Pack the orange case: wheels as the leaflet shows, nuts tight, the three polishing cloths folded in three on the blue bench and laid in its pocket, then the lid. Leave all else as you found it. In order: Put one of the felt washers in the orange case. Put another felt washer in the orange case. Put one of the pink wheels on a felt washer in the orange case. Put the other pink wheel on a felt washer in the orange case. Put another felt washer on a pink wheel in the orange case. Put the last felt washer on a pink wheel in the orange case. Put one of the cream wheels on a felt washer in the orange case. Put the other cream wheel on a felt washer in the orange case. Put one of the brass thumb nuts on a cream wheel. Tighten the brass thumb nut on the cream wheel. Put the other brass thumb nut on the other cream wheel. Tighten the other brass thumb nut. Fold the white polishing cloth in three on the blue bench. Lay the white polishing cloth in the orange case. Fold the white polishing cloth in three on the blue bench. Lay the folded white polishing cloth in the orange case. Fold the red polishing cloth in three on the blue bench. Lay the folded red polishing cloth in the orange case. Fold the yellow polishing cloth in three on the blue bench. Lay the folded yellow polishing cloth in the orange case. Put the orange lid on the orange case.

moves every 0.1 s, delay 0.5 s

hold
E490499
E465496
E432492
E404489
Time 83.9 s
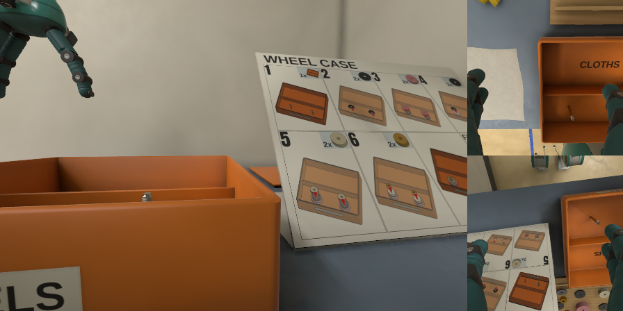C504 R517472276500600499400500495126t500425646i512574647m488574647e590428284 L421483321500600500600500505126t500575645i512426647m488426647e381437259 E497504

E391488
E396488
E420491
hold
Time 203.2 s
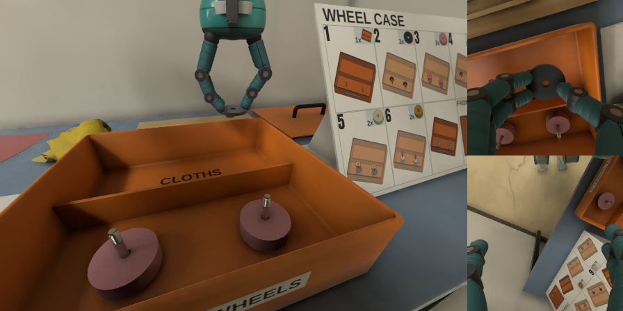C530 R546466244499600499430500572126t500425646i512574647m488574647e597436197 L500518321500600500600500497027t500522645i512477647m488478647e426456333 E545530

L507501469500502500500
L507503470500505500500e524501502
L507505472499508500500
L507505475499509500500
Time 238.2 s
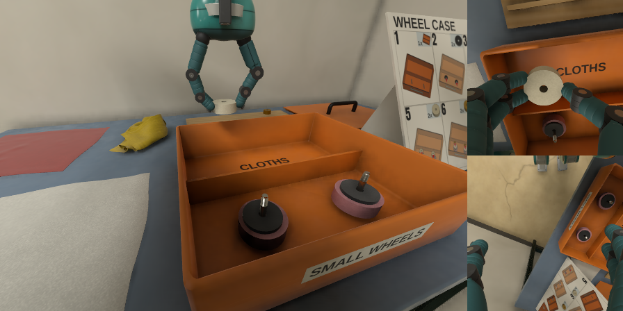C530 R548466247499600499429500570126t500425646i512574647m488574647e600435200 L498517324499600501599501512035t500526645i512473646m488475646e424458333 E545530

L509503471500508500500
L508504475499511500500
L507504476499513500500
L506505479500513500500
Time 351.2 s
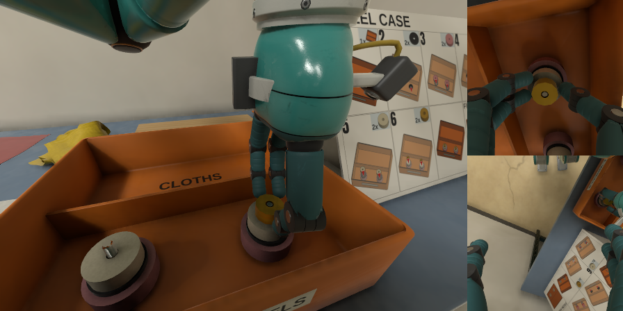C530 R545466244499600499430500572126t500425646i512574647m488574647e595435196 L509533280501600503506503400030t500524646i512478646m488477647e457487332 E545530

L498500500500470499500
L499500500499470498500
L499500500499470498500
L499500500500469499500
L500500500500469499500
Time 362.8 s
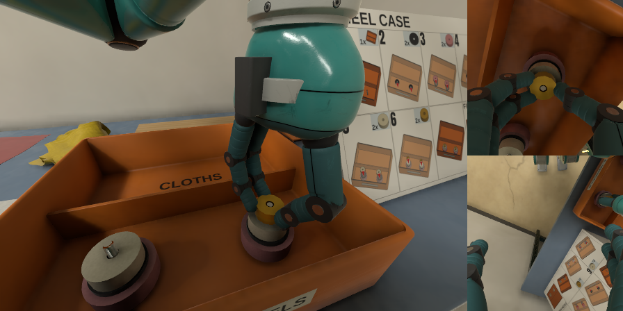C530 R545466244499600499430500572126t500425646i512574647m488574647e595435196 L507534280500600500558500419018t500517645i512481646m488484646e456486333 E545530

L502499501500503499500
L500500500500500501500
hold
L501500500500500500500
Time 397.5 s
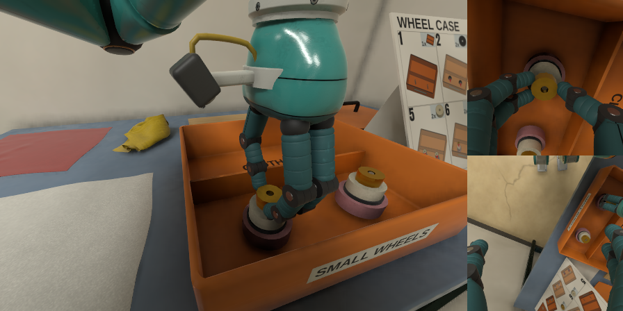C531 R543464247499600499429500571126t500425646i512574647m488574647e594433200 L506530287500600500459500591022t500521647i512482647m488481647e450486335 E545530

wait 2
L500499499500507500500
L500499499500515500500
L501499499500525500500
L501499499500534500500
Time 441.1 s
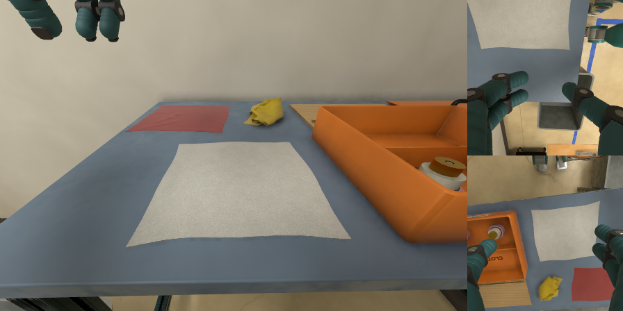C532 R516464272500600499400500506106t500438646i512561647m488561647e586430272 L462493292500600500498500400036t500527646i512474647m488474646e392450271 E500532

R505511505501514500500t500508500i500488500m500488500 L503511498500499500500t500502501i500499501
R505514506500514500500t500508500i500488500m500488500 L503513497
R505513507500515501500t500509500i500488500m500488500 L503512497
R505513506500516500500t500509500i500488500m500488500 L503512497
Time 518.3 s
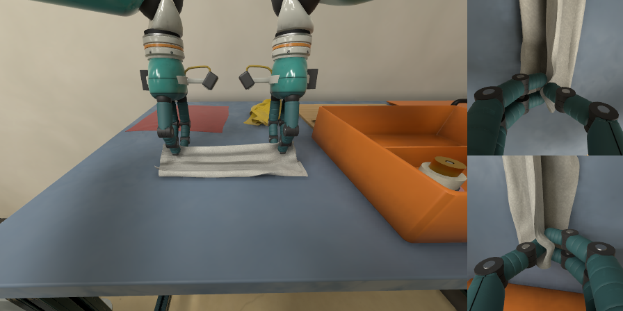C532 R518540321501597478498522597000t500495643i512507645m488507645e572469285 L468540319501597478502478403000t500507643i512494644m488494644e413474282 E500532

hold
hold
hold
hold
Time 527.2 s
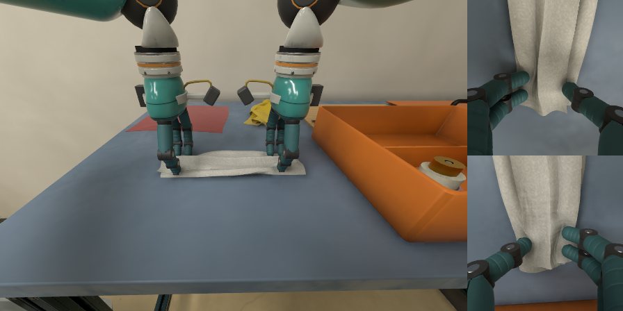C532 R516544318499600502497498600031t500477646i512525647m488525647e581467283 L469544317500600502502502400034t500526646i512475647m488474647e405473279 E500532

Rt500502500 L500503500
R500503500t500500501m500499501 L500503500t500499500i500502500m500501500
Rt500499501m500501501 L499503500t500501501i500500501m500500501
Ri500501501 Lt500502501
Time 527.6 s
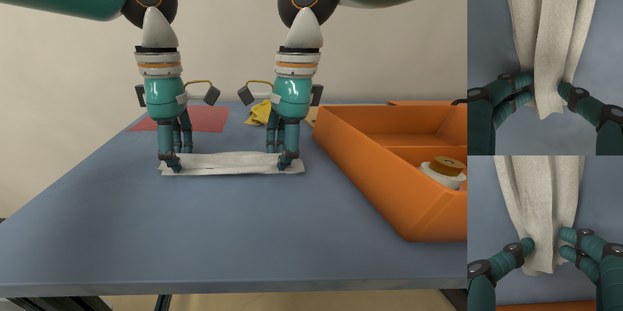C532 R517544318499600502497498600024t500481645i512522646m488523646e581467282 L469544316500600502502502400026t500522645i512480646m488479646e405473279 E500532

Rt500498501 Li500499501m500499501
Rm500502501 Lt500502501
Rt500498501
Rt500499501m500501501 Lt500501501i500500501
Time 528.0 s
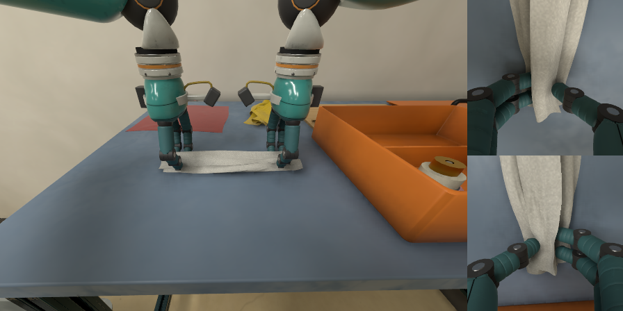C532 R517545318499600503498497600016t500486643i512518645m488518645e581467282 L469544317500600502502502400015t500516643i512485645m488483645e405473279 E500532

Rt500502500i500498500m500499500 L499504500t500498500i500502500m500502500
R500504500t500504499i500497500m500497500 Lt500496499i500504499m500504499
Rt500504499i500496500 Lt500496499
Rt500504499m500497500 Lt500496499i500504499
R500503499i500497500m500497500 Lm500503500
Rt500503500
Ri500497500m500498500 Lt500498500i500502500
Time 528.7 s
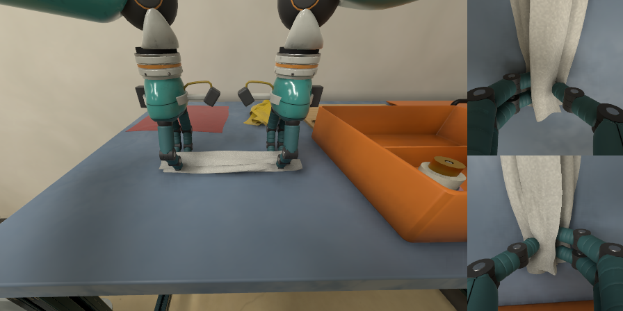C532 R517545318499600502498498600016t500485644i512518645m488518645e581467282 L469544317500600502502502400015t500516644i512485646m488483645e405473279 E500532

Rm500498500 Li500502500m500502500
Rt500503499i500497499m500497500 Lt500498500i500502500m500502500
Ri500497499 Li500503500m500502500
Ri500496499 Lt500498500
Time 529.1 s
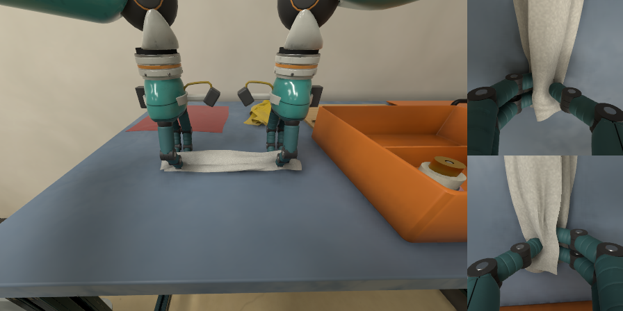C532 R516545318499600503498497600009t500489643i512515645m488515645e581467282 L469544317500600502502502400009t500513643i512488645m488486645e405473279 E500532

Lm500502500
Lt500498500m500503500
Rm500498500 Li500503500
Lt500497499
hold
Li500503499m500503499
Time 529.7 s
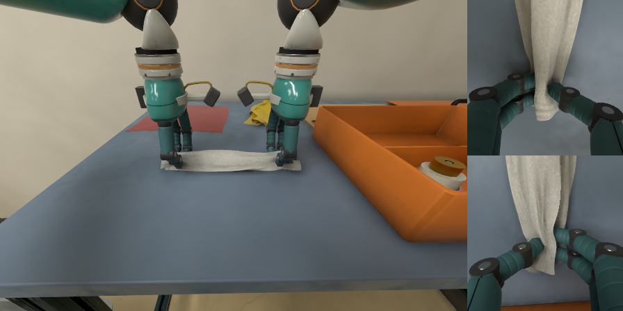C532 R516545318499600503497497600006t500491643i512514645m488513645e581467282 L469544317500600502502502400005t500511644i512490645m488488645e405473279 E500532

Lt500497499
Rt500505498i500495499m500497499 Lt500495498i500505499m500504499
Rt500508497i500493498m500495498 Lt500492497i500507498m500506498
Rm500494498 L499502499
R501501500t500507497i500493498 L499501499t500492497m500506498
R501498500 L499498500t500492497
R501495500 L500495500
R500492500t500506497 L500492500m500507498
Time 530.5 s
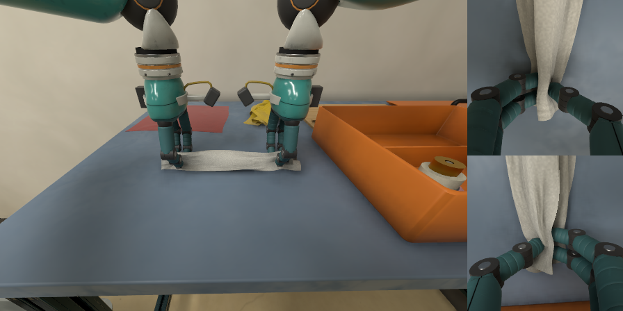C532 R516545318499600503497497600004t500492643i512513645m488512645e581467282 L469544317500600502502502400003t500511643i512491645m488489645e405473279 E500532

R500489500m500495499 L500489500t500492496i500507497
R500487500 L500487500
R500486499t500507498 L500486500
R500486499i500495498 L500486500
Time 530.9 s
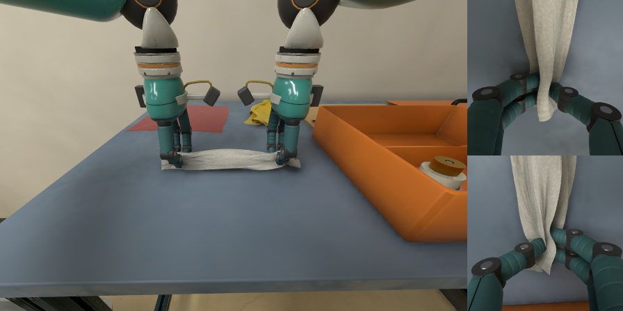C532 R517544318499600502498498600000t500494642i512510645m488510644e581467282 L469543317500600502502502400001t500509643i512492645m488490645e404473279 E500532

R501486500t500507497 L500486500
R500489500t500507497i500494498m500494498 L500488500
R500495500i500493498 L499494500
R500499500
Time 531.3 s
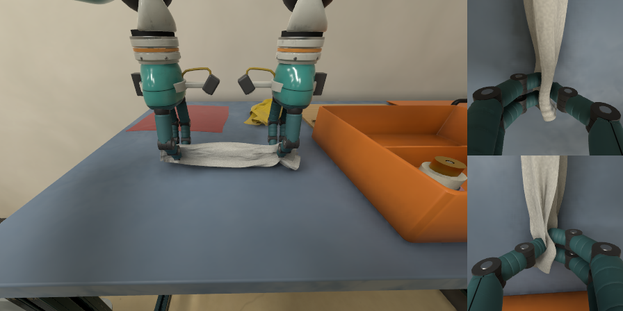C532 R517539318500600502498498600000t500494642i512510645m488510645e582465282 L469539317500600502502502400001t500509643i512492645m488491645e404470279 E500532

Rt500508497
Rm500493498
Rt500508496
Rt500508496i500493497
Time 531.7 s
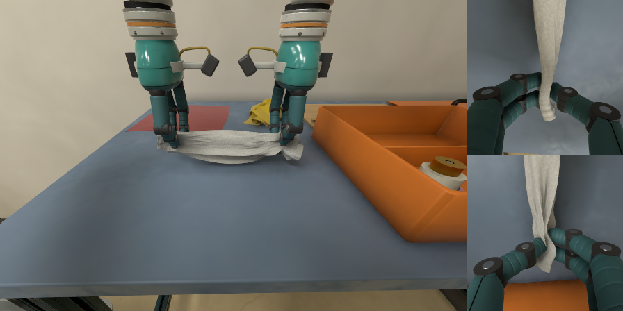C532 R517533318499600502498498600000t500494643i512510645m488510645e582461282 L469532317500600502502502400001t500509643i512492645m488491645e404467279 E500532

Rt500509496i500492497
R501502500 L500502500
Rm500492497
hold
R500500500
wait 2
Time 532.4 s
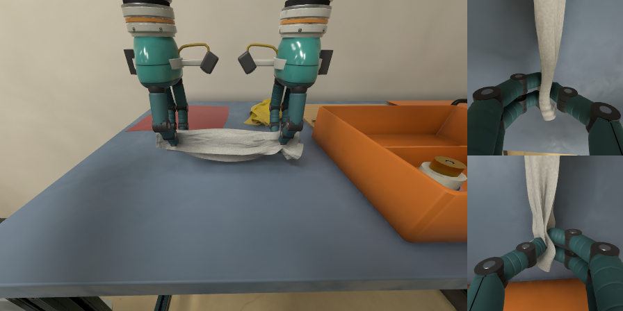C532 R517533318500600502498498600000t500494644i512510645m488510646e582462282 L469532317500600502502502400001t500509643i512492645m488491645e404467279 E500532

R500496500 L500495500
R500490500 L500489499
R500483500 L500483499
R500479500 L500480500
R500476499 L500476500
R500475499e500484498 L500474500
R500475500 L500475500
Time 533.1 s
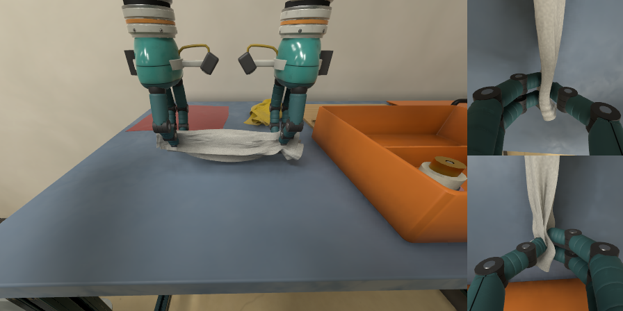C532 R517532318500600502498498600000t500494644i512510646m488510646e582461282 L469531317500600502502502400001t500509643i512492645m488491645e404466279 E500532

R500477500 L500477500
R499481499 L500481500
R500484500 L500485500
R500489500 L500489500
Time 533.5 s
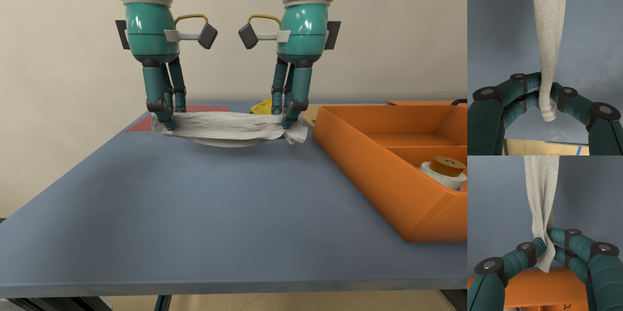C532 R517522318500600502498498600000t500494644i512510646m488510646e583455281 L469521316500600502502502400001t500509643i512492645m488491645e403461279 E500532

R500494500 L500493500
R500497500
hold
hold
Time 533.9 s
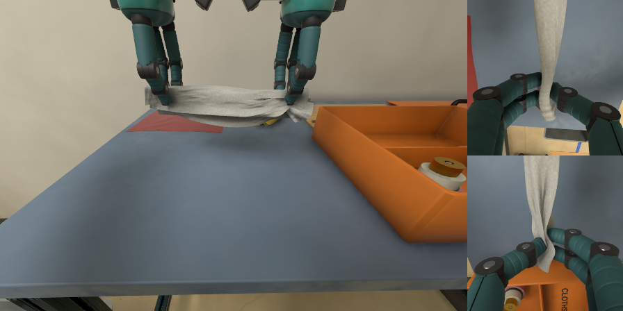C532 R516513318500600502498498600000t500494644i512510646m488510646e583451281 L469512316500600502502502400001t500509643i512492645m488491645e404457279 E500532

hold
hold
B500498500
B501495500
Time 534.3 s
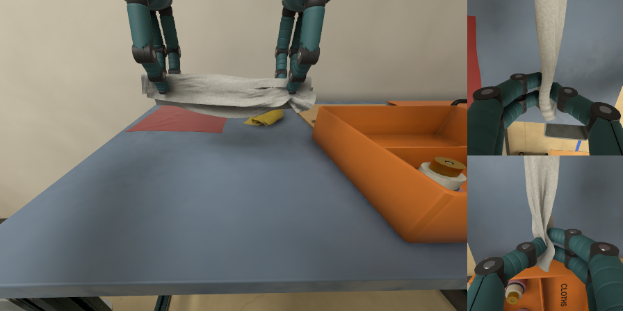C532 R516510317500600502498498600000t500494644i512510646m488510646e582450280 L469510316500600502502502400001t500509643i512492645m488491645e404456279 E500532

L501500500 B501492500
B502489500
B502485500
B502481500
B503478501
B504476501
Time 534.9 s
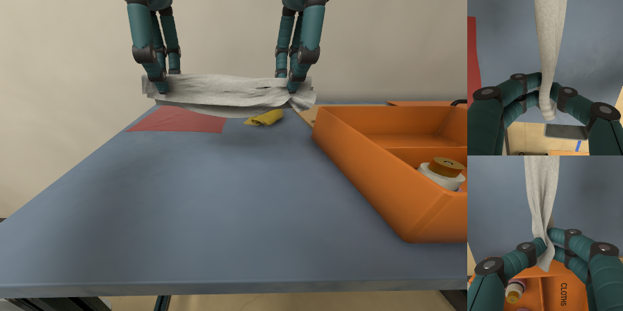C532 R517510318500600502498498600000t500494644i512510646m488510646e583450281 L469510316500600502502502400001t500509643i512492645m488491645e405456279 E500532

B504473500
B504470500
R501500500 B504468500
B504467500
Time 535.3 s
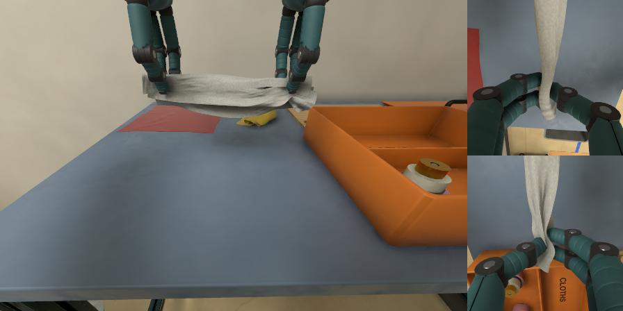C532 R521516319500600502498498600000t500494644i512510646m488510646e587456282 L474515318500600502502502400001t500509643i512492645m488491645e409462280 E500532

B505466501
B505464501
B505463500
B505462500
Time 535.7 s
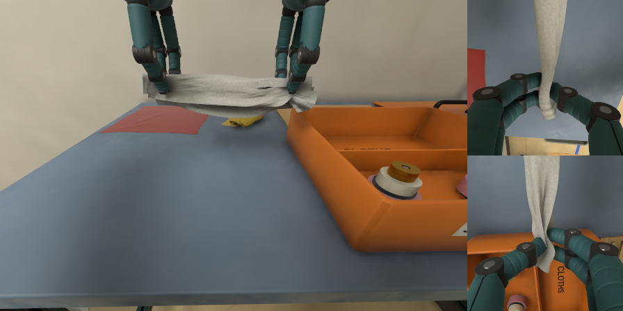C532 R524512320500600502498498600000t500494644i512510646m488510646e590451282 L476511319500600502502502400001t500509643i512492645m488491645e411457282 E500532

B505461501
B505462501
B505462500
B505463500
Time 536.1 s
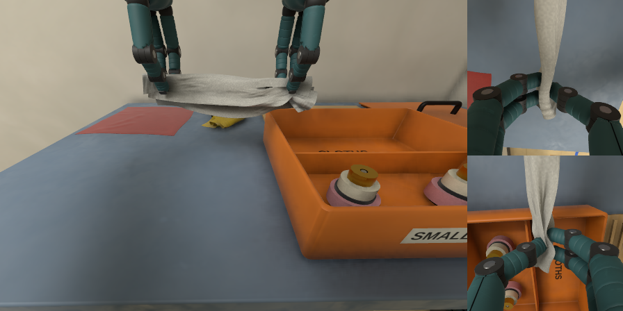C532 R523512320500600502498498600000t500494644i512510646m488510646e589452283 L476511319500600502503502400001t500509643i512492645m488491645e411458282 E500532

B505464500
B505465501
B505467501
B505469500
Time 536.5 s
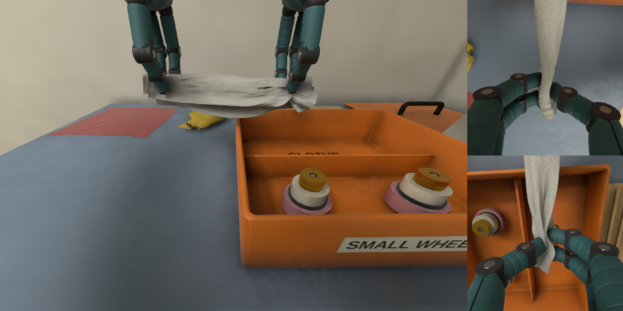C532 R524514319500600502499498600000t500494644i512510646m488510646e592453282 L476513318500600502502502400001t500509643i512492645m488491645e413459282 E500532

B504471500
B503473500
B503476500
B503479500
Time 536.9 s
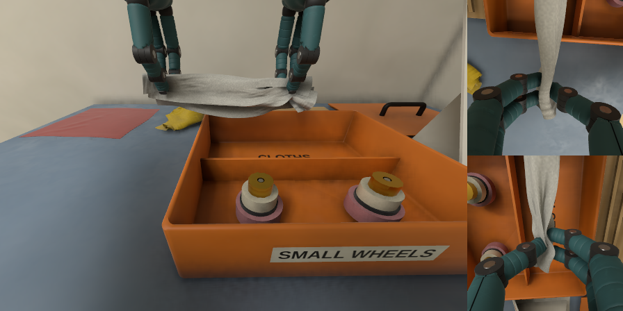C532 R524509324500600502498498600000t500494644i512510646m488510646e591449287 L476509323500600502502502400001t500509643i512492645m488491645e413455286 E500532

B503482501
B502486501
B501489500
B501492500
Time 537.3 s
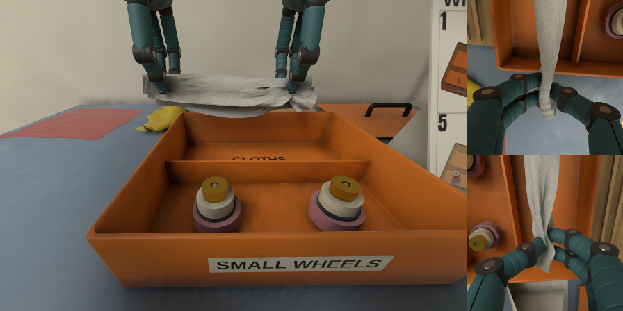C532 R524513321500600502499498600000t500494644i512510646m488510646e590452283 L476512320500600502501502400001t500509643i512492645m488491645e412458284 E500532

hold
B500499500
hold
hold
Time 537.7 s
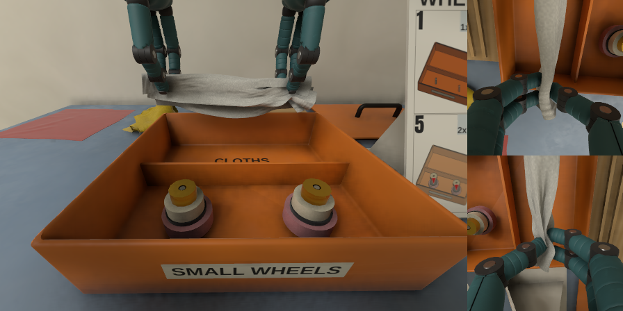C532 R523515321500600502498498600000t500494644i512510646m488510646e589454284 L476514320500600502502502400001t500509643i512492645m488491645e411460282 E500532

hold
hold
hold
hold
